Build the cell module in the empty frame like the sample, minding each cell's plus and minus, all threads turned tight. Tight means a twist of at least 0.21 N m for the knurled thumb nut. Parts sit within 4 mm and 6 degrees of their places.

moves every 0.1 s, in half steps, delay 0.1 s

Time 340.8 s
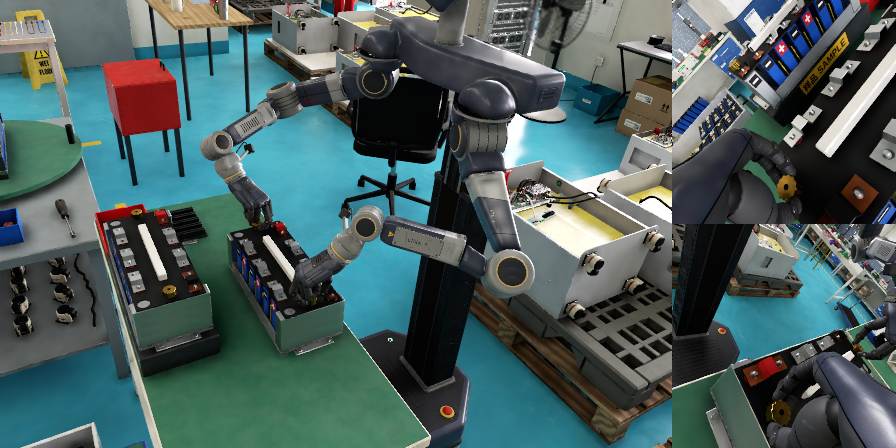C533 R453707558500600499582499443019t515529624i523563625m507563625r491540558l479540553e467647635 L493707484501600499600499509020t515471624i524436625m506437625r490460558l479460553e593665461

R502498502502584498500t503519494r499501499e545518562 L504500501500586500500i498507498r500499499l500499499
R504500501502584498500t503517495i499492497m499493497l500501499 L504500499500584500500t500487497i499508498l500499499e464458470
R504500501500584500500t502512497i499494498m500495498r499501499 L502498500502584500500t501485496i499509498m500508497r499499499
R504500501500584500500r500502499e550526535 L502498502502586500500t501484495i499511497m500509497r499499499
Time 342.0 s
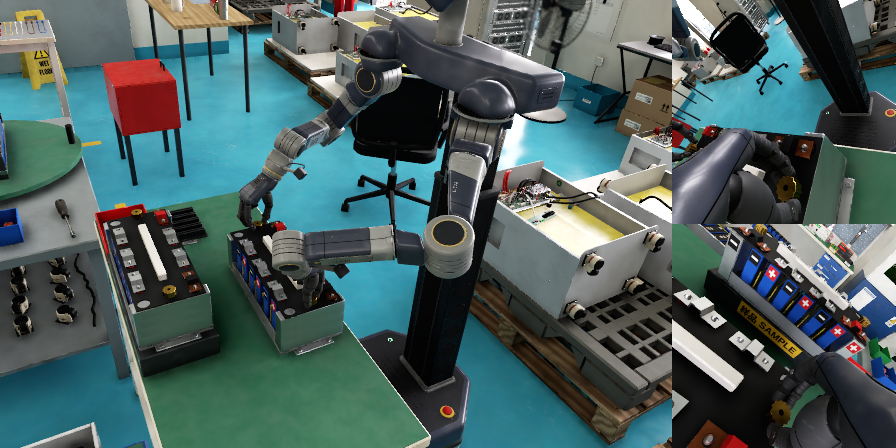C533 R453707558501600497408500461019t515528624i524563625m506563625r490543556l478542551e500679640 L493707484499600499454499411021t514472624i524436625m506436625r490457556l478458551e549641453

R504500499504600497500t503514496i499494498m500495497 L504500499500598500500i499505499
R504500501504586499500t503511497i499495498m500496498 L504498497498584500500
R506500501504564499500i500496499e471500436 L504498497498562500500t501486496i499506498m500505498e461482520
R506500499504538499500t503514496i499494498m500495498 L504500499500536500500t501485496i499508498m500506498
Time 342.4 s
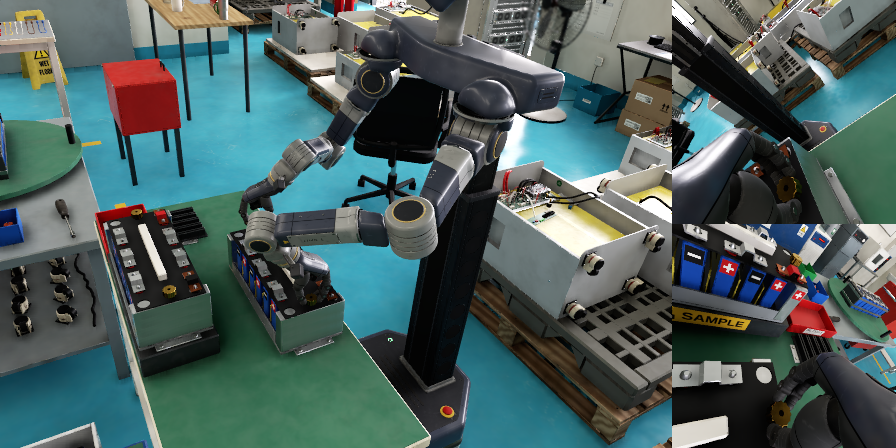C533 R453707558501600497404502527020t515528624i523563625m506563624r490543556l478542551e497683622 L493707484499600500408499460021t515472624i523436625m506437625r490457556l478458551e537636458

Rt503517496i499492498m500493498 L504498499500514500500
Rt503518495i499491497m500492497 Lt502484496
R504498499502500500500m500491497 Lt502485496i499507498
Rt503515496i499492498m500492497 Lt502487497i499506498m500505498
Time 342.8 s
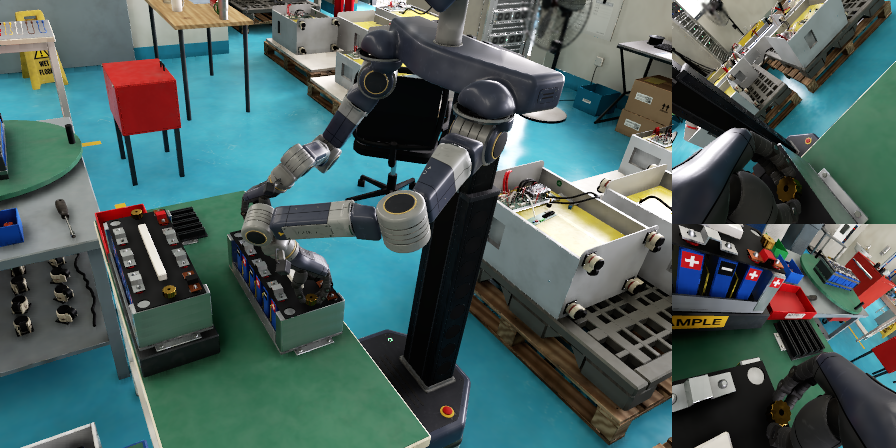C533 R453707558501600497408501538020t515529624i524563625m506563625r490543556l478542551e496682620 L493707484499600500404499471021t514472624i523437625m506437625r490457556l478458551e536636459

Rt501507498i499496499m500496499 Lt501494499i500503499m500502499
Rt500499500i500501500m500501500 Lt500501500i500499500m500499500
R504500499500498498500t500498500i500502500m500502500 L502500498500496500500t500502500i500498500m500498500
Rt500497500i500503500m500503500 Lt500503500i500497500m500497500
R502500502500484500500t500496500i500504500m500504500 L502500500500482502500t500503500i500496500m500496500
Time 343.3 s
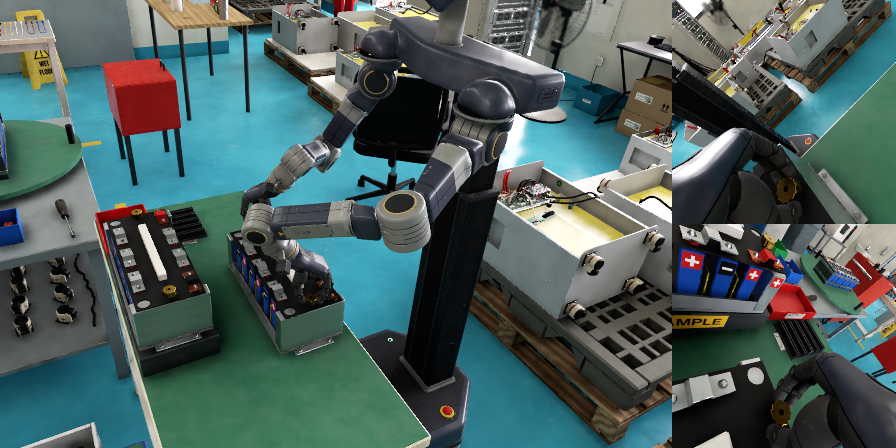C533 R453707558501600497407502538024t514527624i524566625m506565625r490543556l478542551e496682620 L493707484500600500405500470025t514474625i524435625m506435625r490457556l478458551e536636459

R502500502500464502500t500496500i499505500m500505500r500499502l500499501 L502500502500464502500t500503500i500494500m500494500r500501502l500501502
R502500502500440502500r500498506l500498505e519498553 L502498502500440500500t501502500i500496500r500500504l501502505e531514484
R502498502500416502500r500499505l500499504 L502498502500416500500r500502504l500501504
R502498502500404502500r500499503l501499506e512472589 L502498502500404502500r500502506e568524470
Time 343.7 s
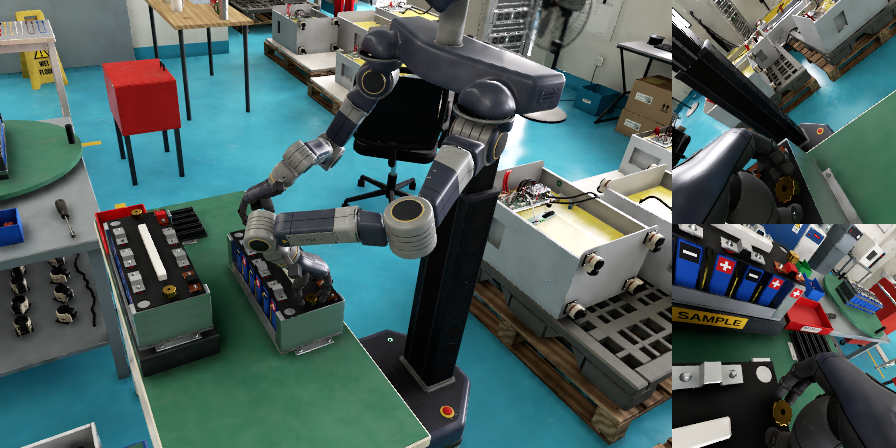C533 R453707557501600498400501503032t514523624i523571625m506571625r490541559l478540553e500682632 L493707483499600499421499438033t514477625i524430625m506429625r490457559l478460554e544640455

R502498502498402502500t501500500r500500502 L502500502500402502500r500502505l500500502
R503500504498402500500r500500502l501499504 L502500502500402500500m500501500r500501505e587526475
R502500502498402500500r500500502l500500502 L502498502502402500500r500500502
R500500502498404500500r500500502 L502498502500406500500r500500502l500500502e593522486
